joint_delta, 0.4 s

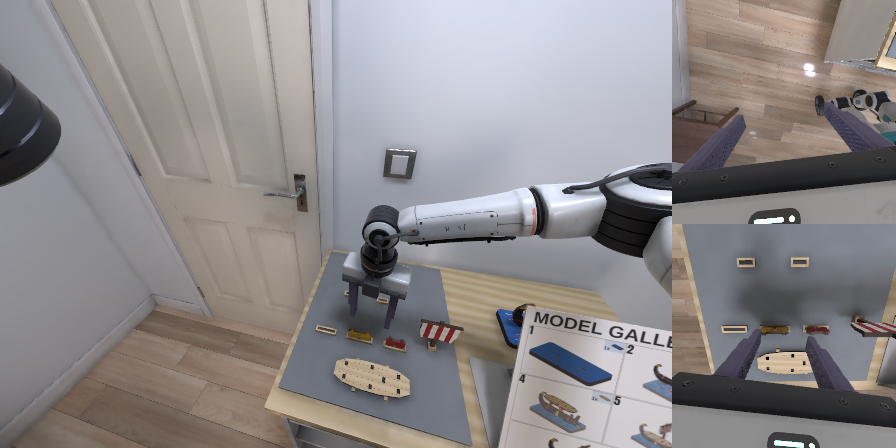R joints 99 29 -113 97 -84 71 -85, 463 -125 110, 0 0 -100, -48 -87 0, 72. L joints 119 -11 83 98 60 97 89, 329 501 368, 0 0 -100, 0 -100 0, 128. Torso joints 385. Base. Camera 158 -9 592, 82 -9 -57, -11 -99 0

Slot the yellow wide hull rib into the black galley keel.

R459461494473469473438500 B500500500
